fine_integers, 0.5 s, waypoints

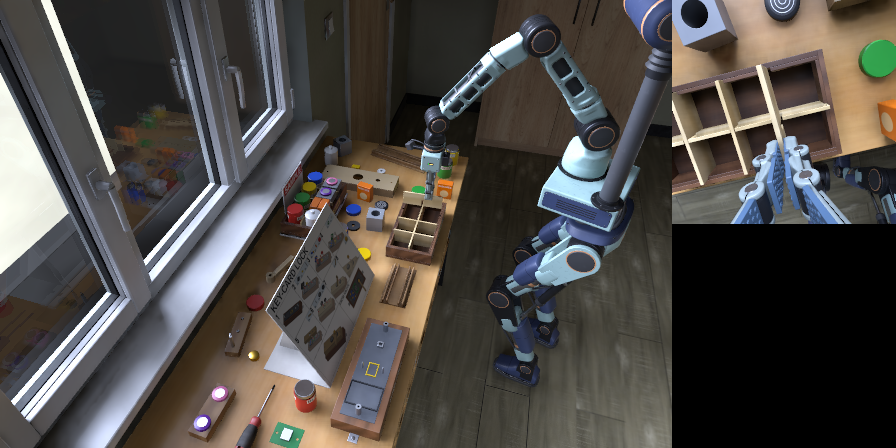R 424 269 134, 0 -1 -100, 32 -95 1, 4. Base. Camera -166 1540 1214, 46 -59 -66, -80 -59 -3
42381,26930,13362,30931,5112,-70,364,0,0,0

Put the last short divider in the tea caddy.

42345,26888,10697,31139,4817,149,0,0,0,0
